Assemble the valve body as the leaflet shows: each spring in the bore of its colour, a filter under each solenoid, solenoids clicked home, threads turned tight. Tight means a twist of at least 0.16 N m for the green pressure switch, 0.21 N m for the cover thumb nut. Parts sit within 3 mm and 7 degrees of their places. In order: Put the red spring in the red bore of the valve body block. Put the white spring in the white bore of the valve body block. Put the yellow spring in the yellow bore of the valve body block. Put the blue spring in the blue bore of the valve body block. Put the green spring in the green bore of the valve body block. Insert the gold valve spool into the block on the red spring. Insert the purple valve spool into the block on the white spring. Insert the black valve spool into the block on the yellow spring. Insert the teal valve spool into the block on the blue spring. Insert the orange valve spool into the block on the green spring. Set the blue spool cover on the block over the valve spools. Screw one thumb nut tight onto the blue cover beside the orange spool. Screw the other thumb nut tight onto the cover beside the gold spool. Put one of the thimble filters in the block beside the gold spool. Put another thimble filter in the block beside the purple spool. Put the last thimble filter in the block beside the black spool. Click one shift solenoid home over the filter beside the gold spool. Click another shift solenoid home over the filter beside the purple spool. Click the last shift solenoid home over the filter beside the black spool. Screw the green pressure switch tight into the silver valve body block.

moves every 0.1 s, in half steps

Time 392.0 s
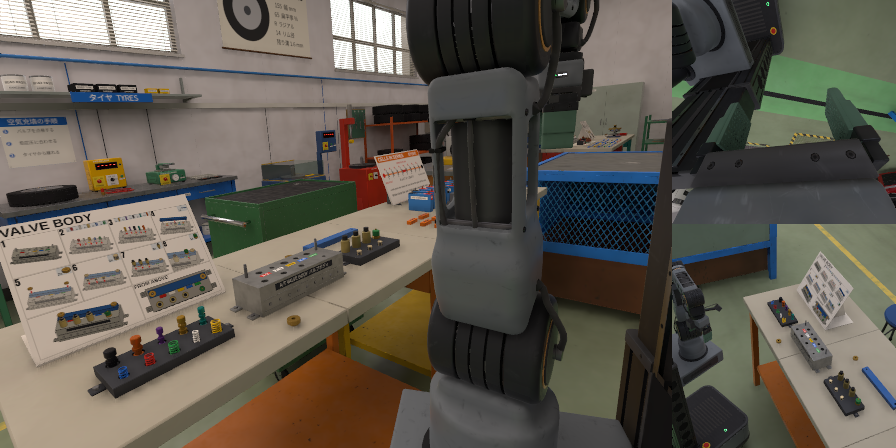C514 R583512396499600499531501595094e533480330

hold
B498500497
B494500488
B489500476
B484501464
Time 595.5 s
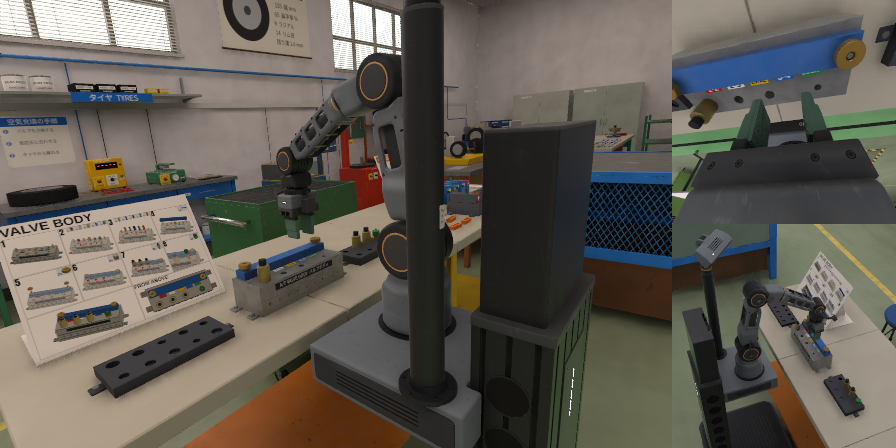C514 R476567491499600500567501575041e529480436

R558514592
R556514590
R556514590
R556514590
R558514592
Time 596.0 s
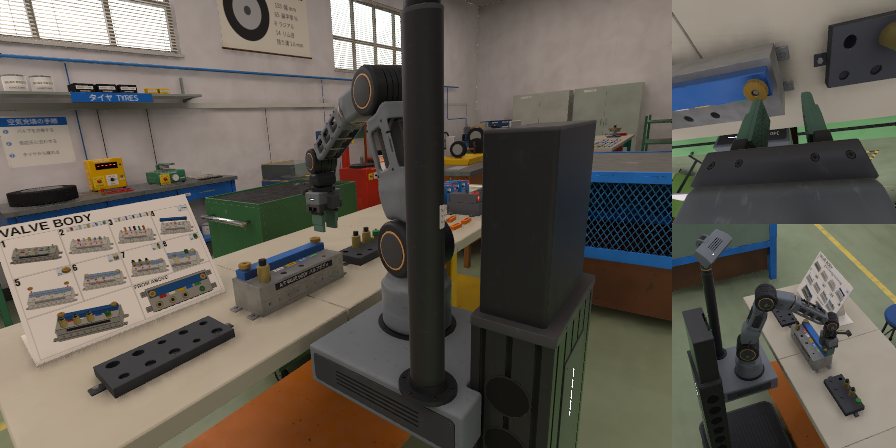C514 R492570516499600500567501575041e527483448

R557514589
R557514589501500499500
R556516590
R556522590
R548530578501500499500
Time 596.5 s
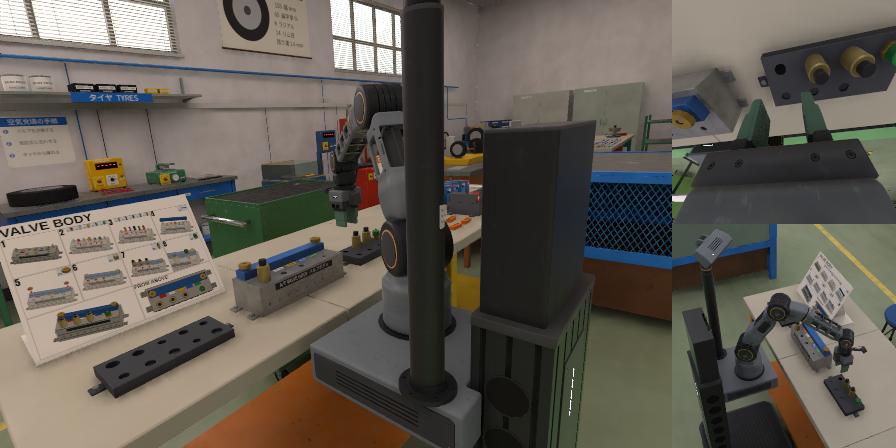C514 R507574540499600499567501575041e527490465

R536540559
R522548536
R508556515
R500558503
R497552500
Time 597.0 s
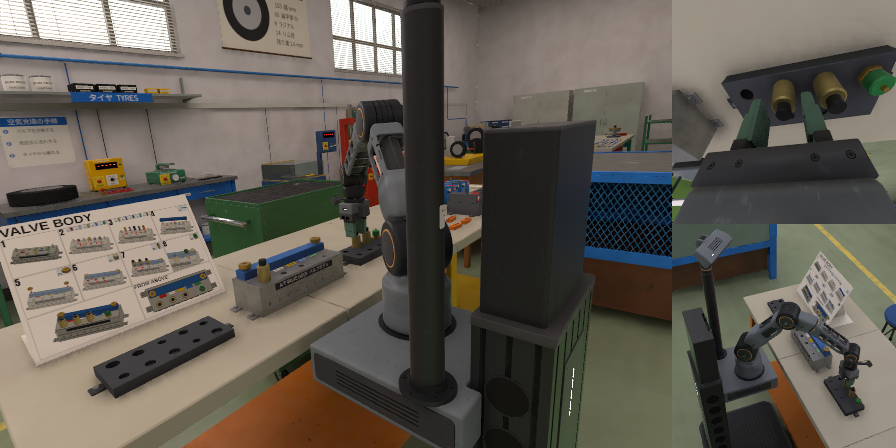C514 R513588548500600500567500575041e528497476

R500536500
R500516500
hold
hold
R500500500500500500460
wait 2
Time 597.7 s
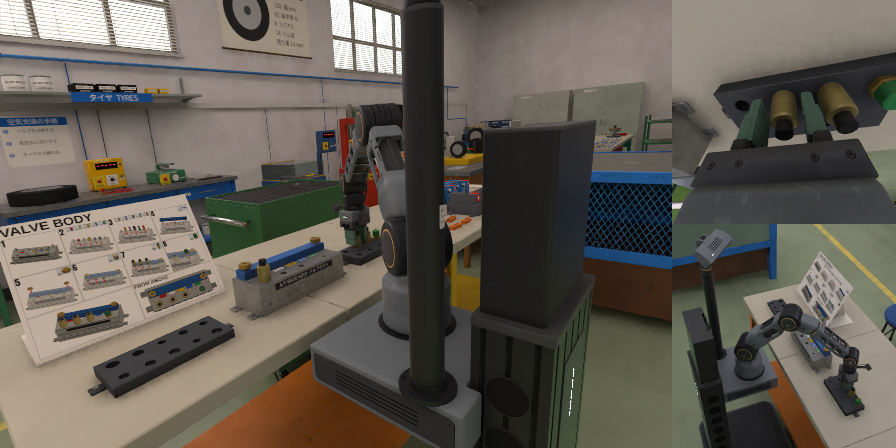C514 R512592548500600500567500575041e527498477

hold
hold
hold
hold
hold
R500494500
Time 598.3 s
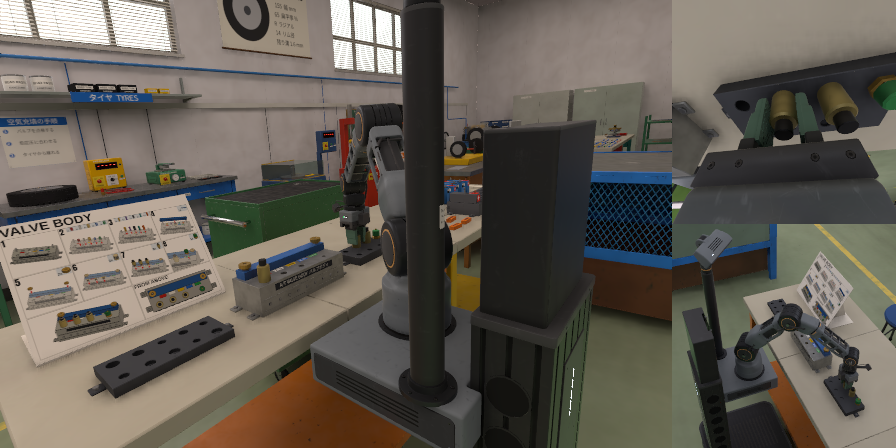C514 R512592549500600500567500575029e527498477

R500482500
R500470500
R500462500
R498454490
R496446475
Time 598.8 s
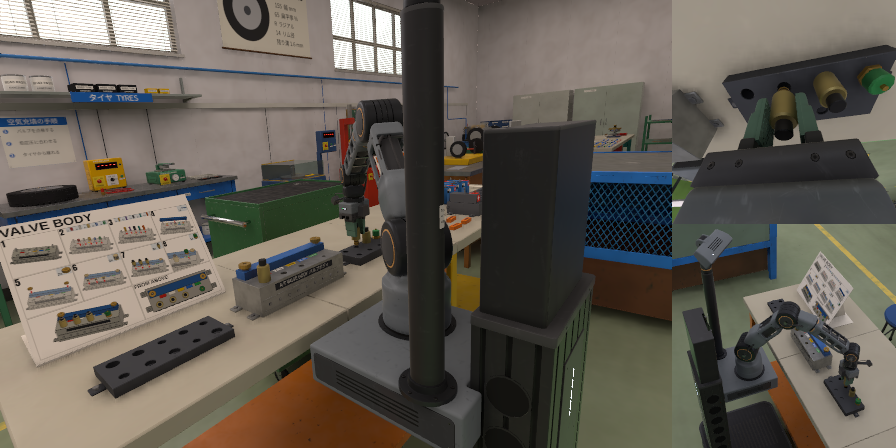C514 R512584548500600500567500575029e528495474

R490448451
R486458426
R481468410
R475476402
R469482403
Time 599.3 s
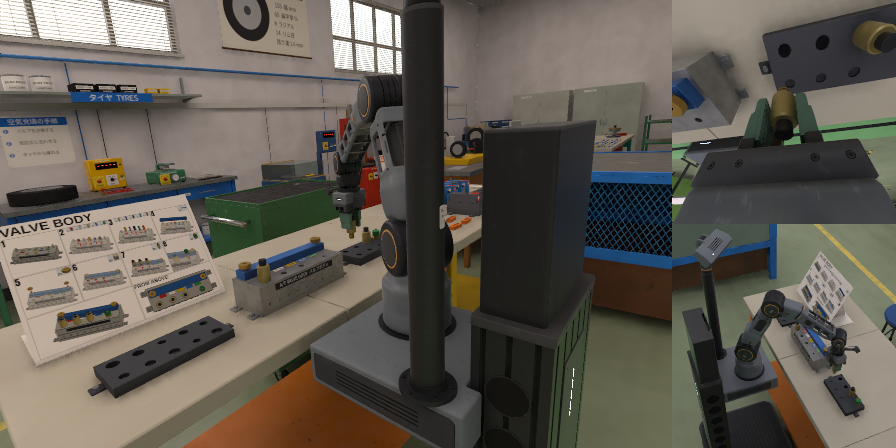C514 R508574528500600501567499575029e529485455

R466486406
R461490406
R455490409
R451490411
R447490412
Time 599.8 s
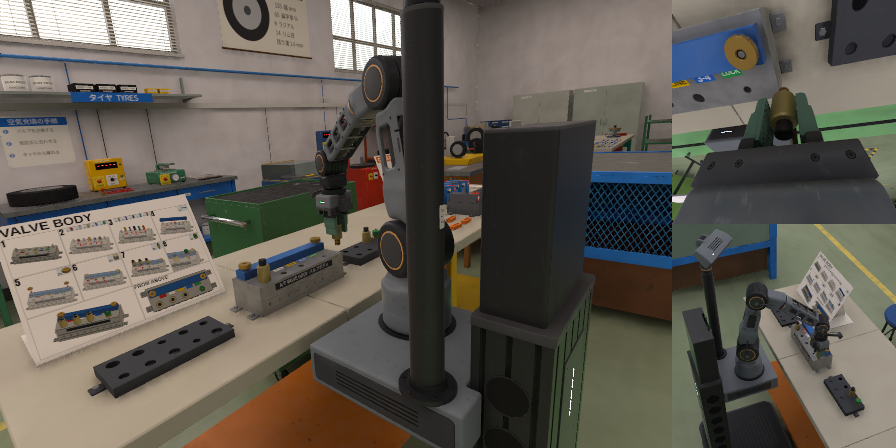C514 R497571502501600501567499575029e532479437

R441490416
R436488419
R433488422
R431490425
R427494429
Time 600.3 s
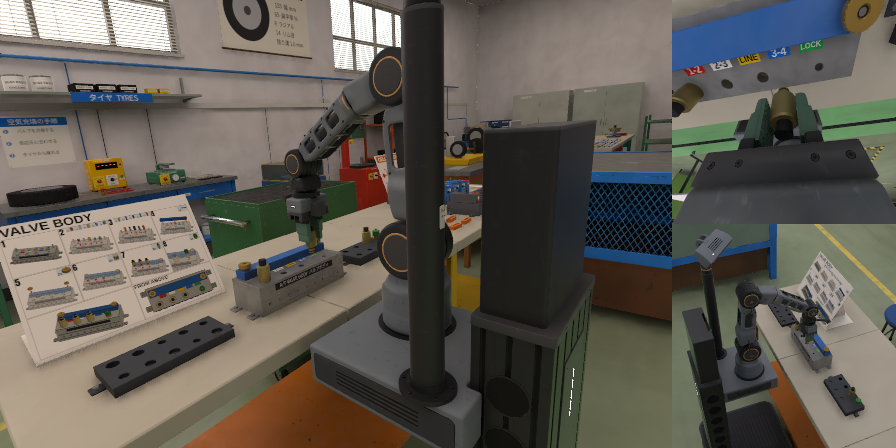C514 R480568480501600501567499575029e535479429

R425498433
R434508444
R451522462
R470532479
R488536492499500501500
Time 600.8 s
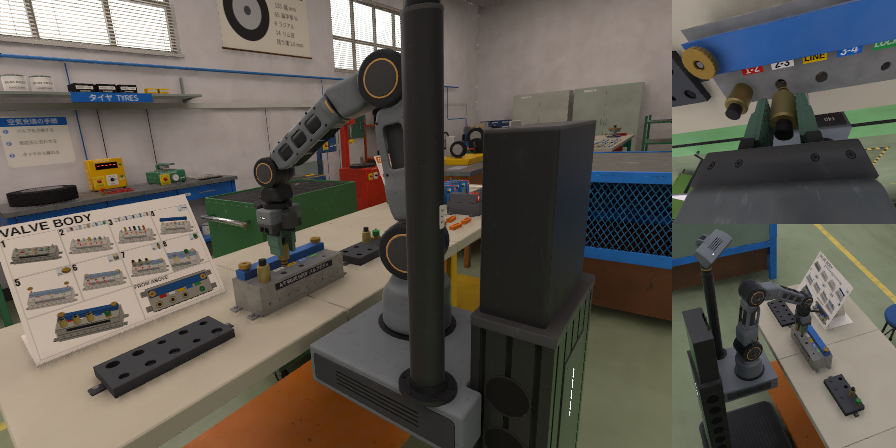C514 R465572468501600501567499575029e529479431

R497536497
R499534501
R499524501
R500510500
hold
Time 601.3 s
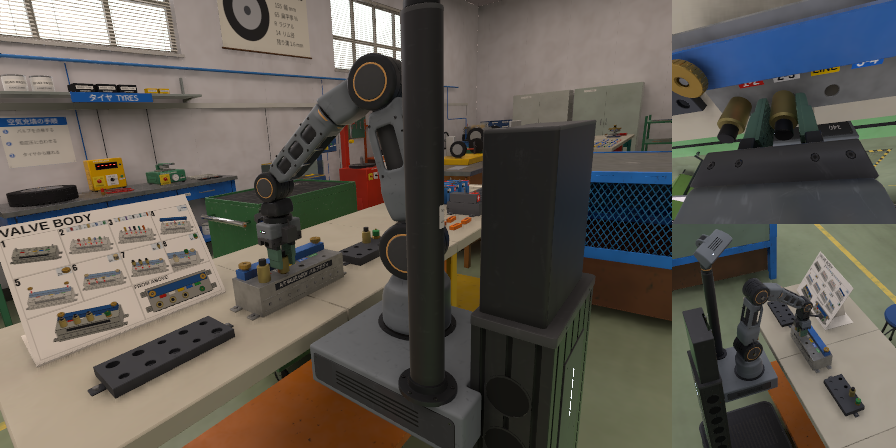C514 R464579468500600500567500575029e525480434

hold
R500506500
R500510500
R500512500
R500516500
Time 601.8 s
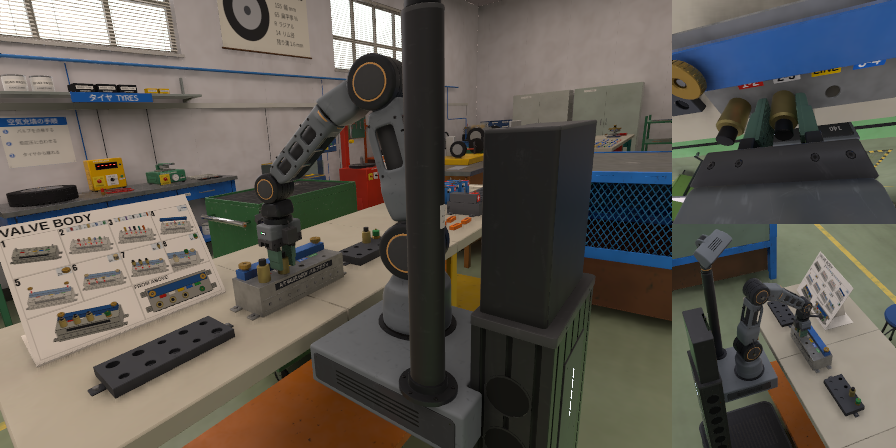C514 R465580468500600500567500575029e524480434

R500518500
R500514500
R500506500
R500496500
R500494500
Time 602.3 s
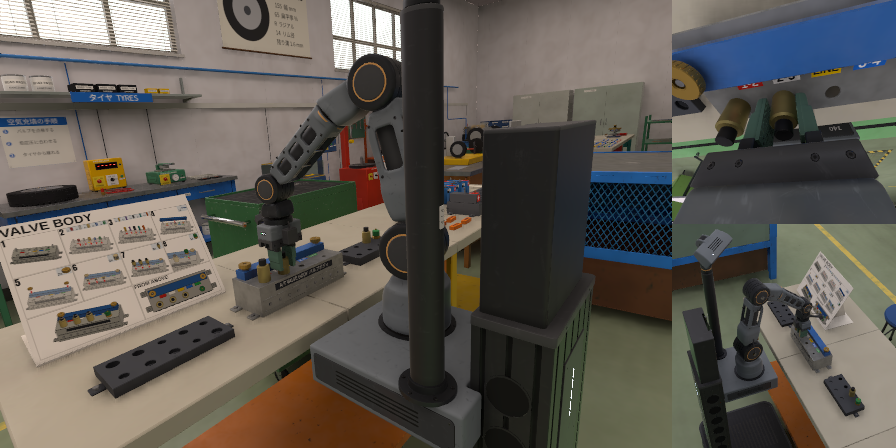C514 R465580468500600500567500575029e524480434

hold
hold
R500498500500500500500
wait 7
R500500500500500500510
R500500500500500500509
hold
hold
hold
hold
R500496500
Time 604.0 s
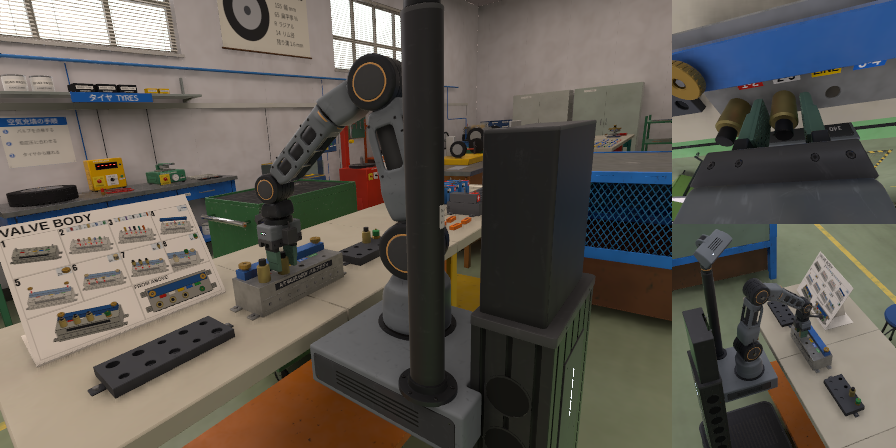C514 R465580468500600500567500575038e524480434

R500480500
R500464500
R501456499
R501452501500500500503
R505452507
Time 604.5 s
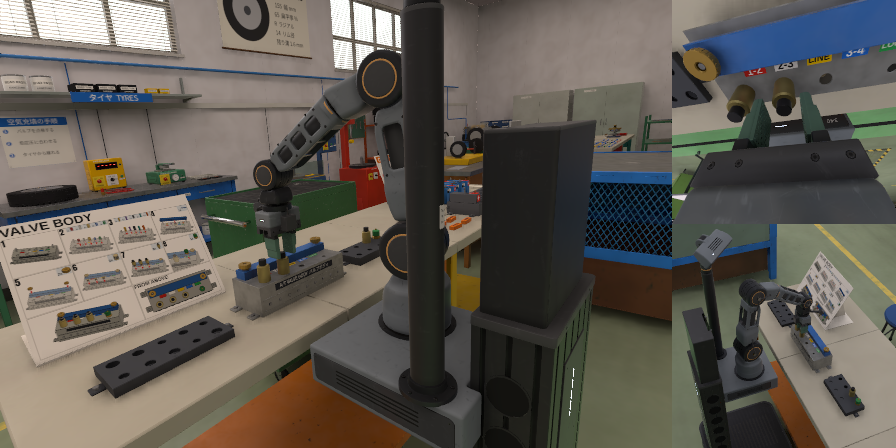C514 R465570468500600501567500575038e529479431

R512458519
R526472542
R542488567
R550500582
R553508588
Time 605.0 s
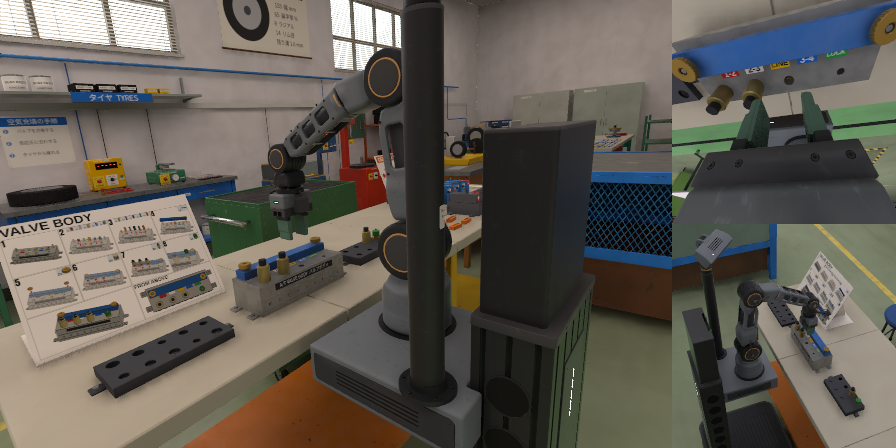C514 R473564481499600500567500575041e532479431

R555512589
R556514587
R555514589501500499500
R555514589
R556514590
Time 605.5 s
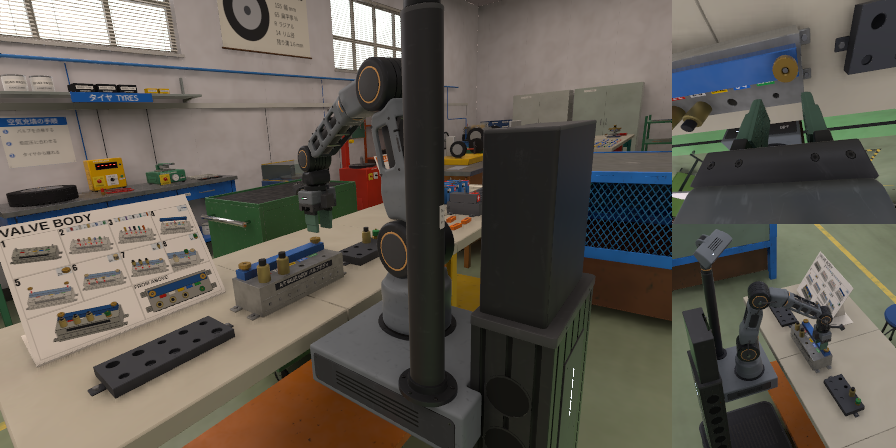C514 R488568505500600499567501575041e529480441

R556514590
R556514590
R556514590
R555514589
R555514589501500499500
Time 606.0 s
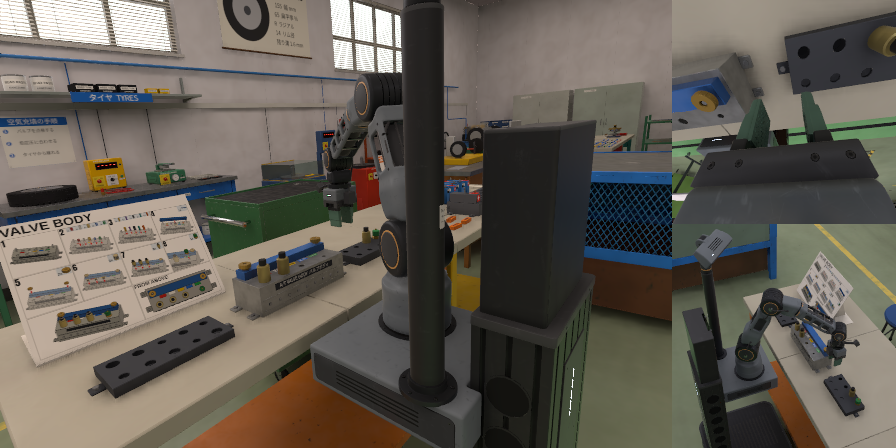C514 R503571529499600499567501575041e528485457

R555514589
R555514589
R555518589
R551524583
R541536566
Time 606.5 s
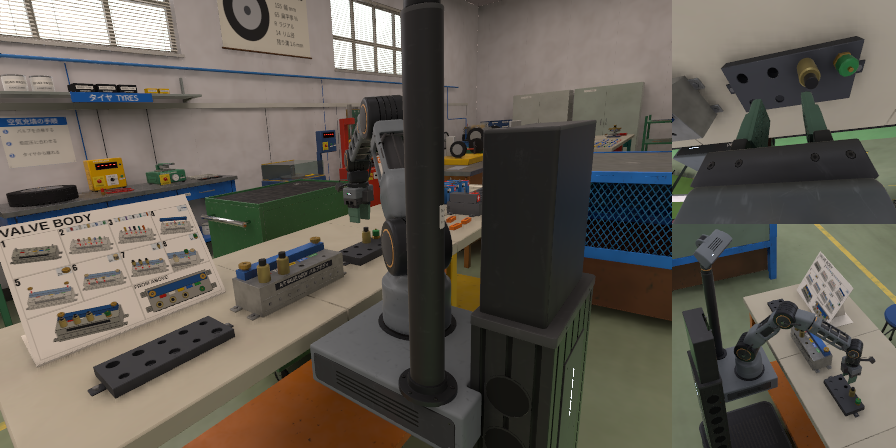C514 R518575553500600499567501575041e530496475

R527546545
R513554522
R502558507
R500554500
R499542499
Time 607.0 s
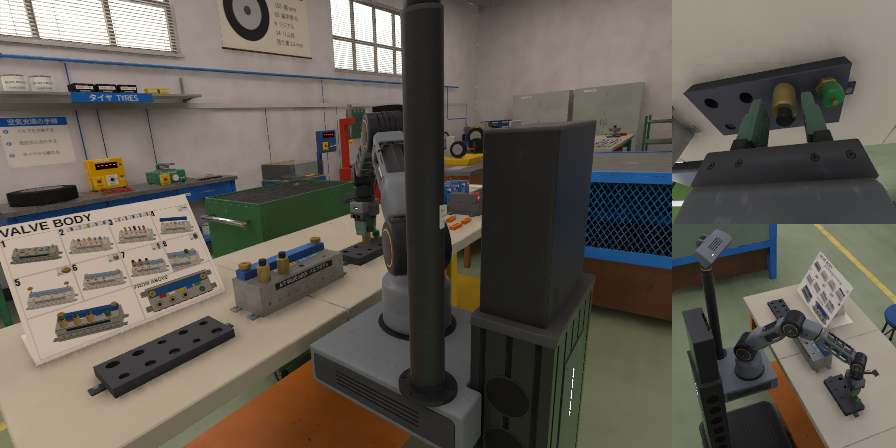C514 R522589559500600500566500575041e531503483

R500522500
R500508500
hold
hold
R500500500500500500460
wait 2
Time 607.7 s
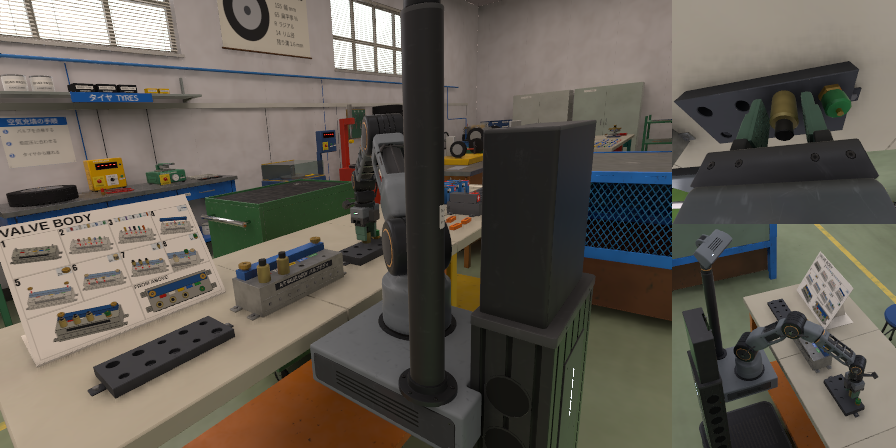C514 R522592559500600500567500575041e531504484

hold
hold
hold
R499496499
R499486499
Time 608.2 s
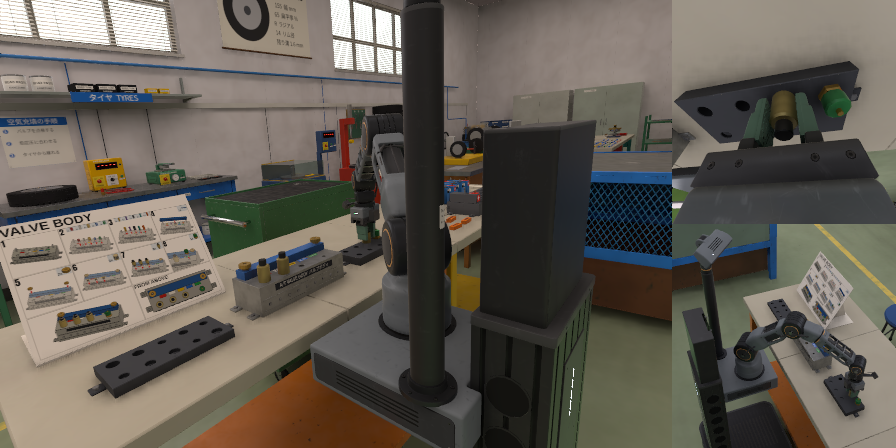C514 R522592559500600500567500575029e531504484

R500474500
R500466500
R498458496
R489446482
R478440462
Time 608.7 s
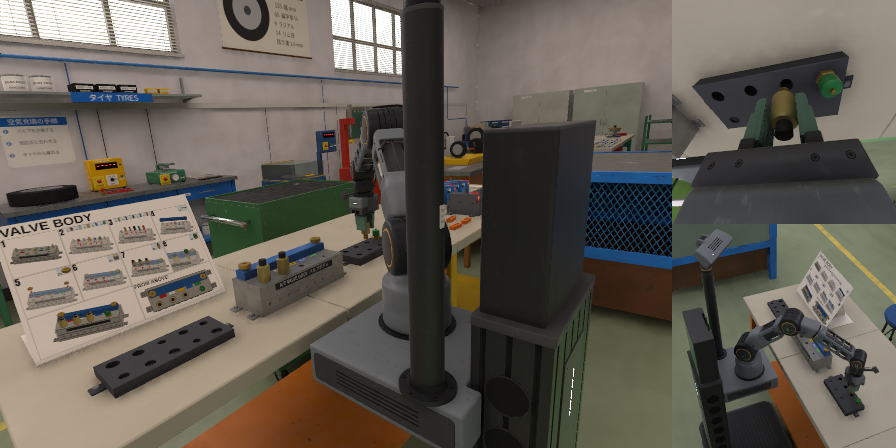C514 R521582557500600500567500575029e531500479

R462446437
R450458418
R445470408
R445478405
R444482404
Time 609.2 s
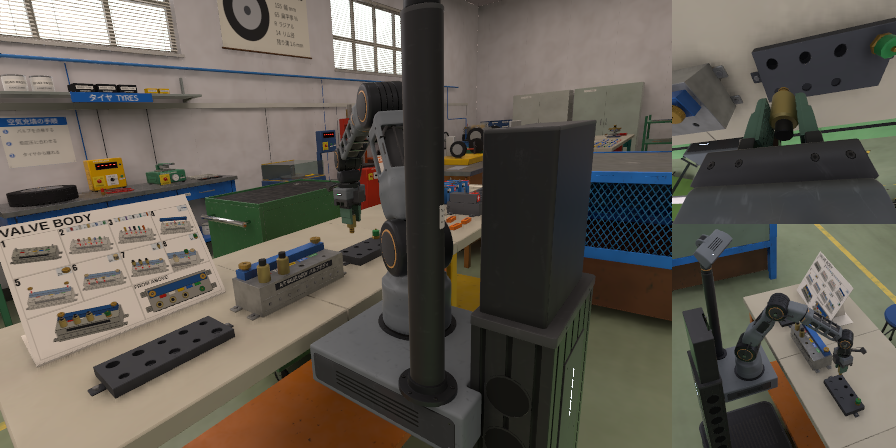C514 R508572536500600501567499575029e528487461

R444484404
R444484404
R442484406
R442484406
R444484404
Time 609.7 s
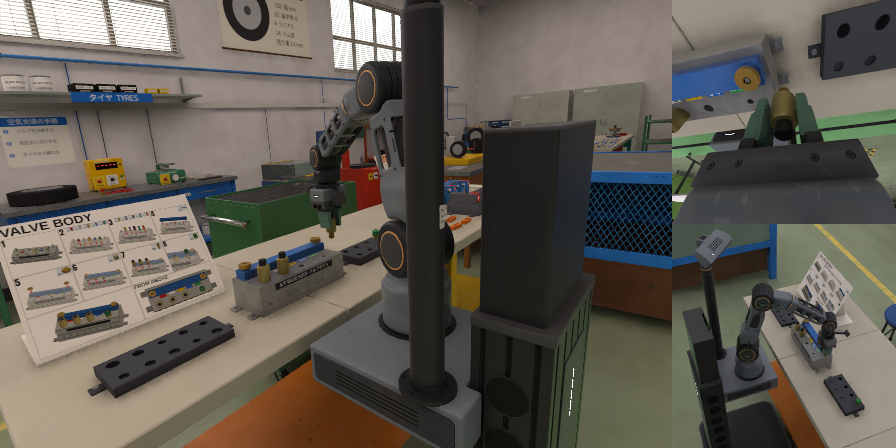C514 R492567510500600501567499575029e529481442

R442486403
R444490404
R444498407
R447510412
R459528434
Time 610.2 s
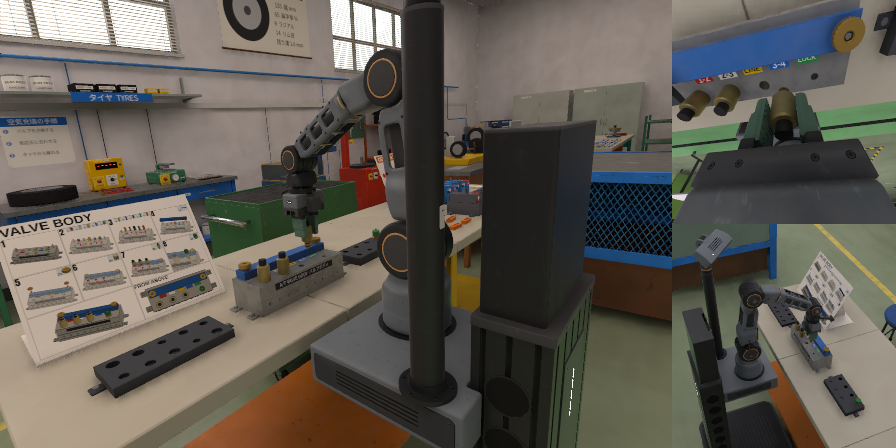C514 R477566484501600501567499575029e532479431

R476540460
R489542482
R497540495
R500536500
R499530501
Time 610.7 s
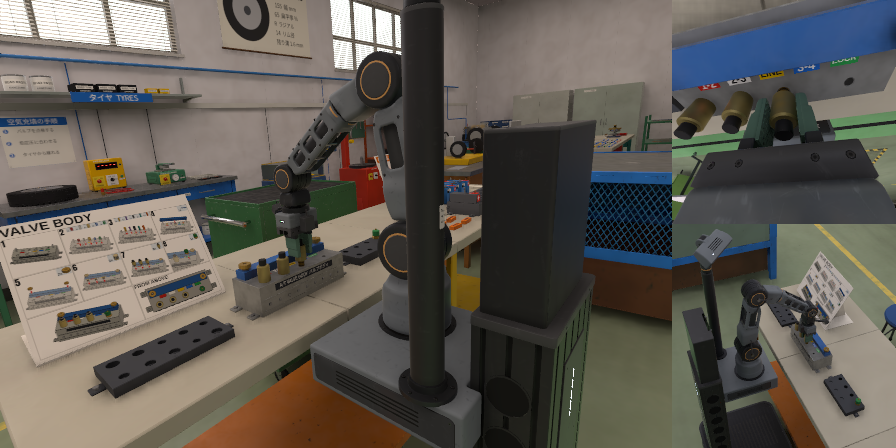C514 R474577479501600500567499575029e528479434

R499516501
hold
R500498500
hold
R500500500
R500506500
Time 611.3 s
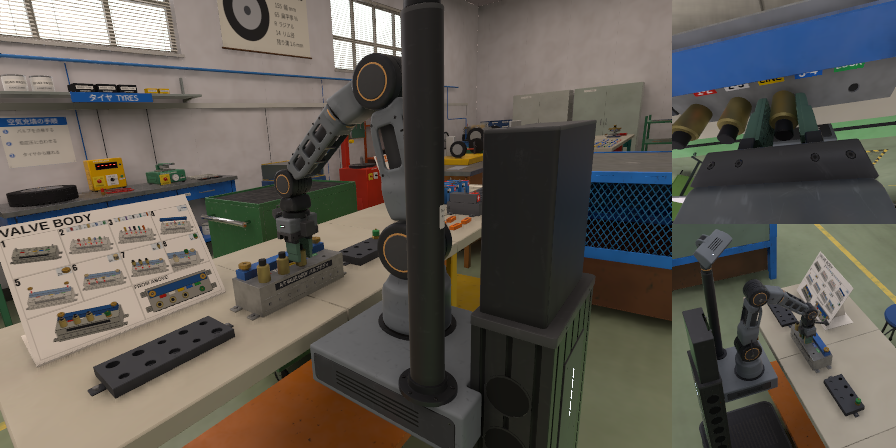C514 R474579479500600500567500575029e527480435

R500510500
R500512500
R500516500
R500518500
R500514500
